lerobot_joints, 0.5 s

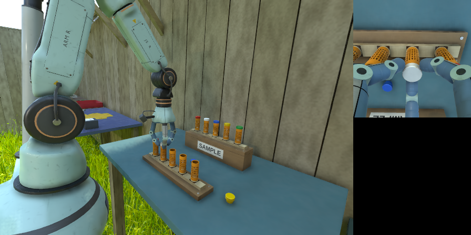R joints 6 1 136 1 36 -67, 298 -31 102, 0 0 -100, 49 87 -1, 25, tips 0 -20 146, 17 10 146, -19 10 146. Torso joints 280. Base. Camera -57 -517 346, 64 74 -22, 76 -65 2
{"j1.pos": 5.5, "j2.pos": 0.6, "j3.pos": 135.9, "j4.pos": 0.8, "j5.pos": 36.1, "j6.pos": -66.6, "grip.pos": 17, "thumb_x.pos": 0.0, "thumb_y.pos": -19.7, "thumb_z.pos": 146.2, "index_x.pos": 16.9, "index_y.pos": 10.4, "index_z.pos": 145.9, "middle_x.pos": -18.7, "middle_y.pos": 10.5, "middle_z.pos": 146.0, "t1.pos": 280.1, "forward.pos": 0.0, "left.pos": 0.0, "turn_left.pos": 0.0}

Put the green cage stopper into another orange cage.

{"j1.pos": 1.8, "j2.pos": -0.6, "j3.pos": 126.2, "j4.pos": 0.0, "j5.pos": 47.1, "j6.pos": -62.2, "grip.pos": 29, "thumb_x.pos": 0.0, "thumb_y.pos": -28.7, "thumb_z.pos": 146.2, "index_x.pos": 24.4, "index_y.pos": 14.4, "index_z.pos": 145.9, "middle_x.pos": -24.6, "middle_y.pos": 13.7, "middle_z.pos": 146.0, "t1.pos": 280.3, "forward.pos": 0.0, "left.pos": 0.0, "turn_left.pos": 0.0}
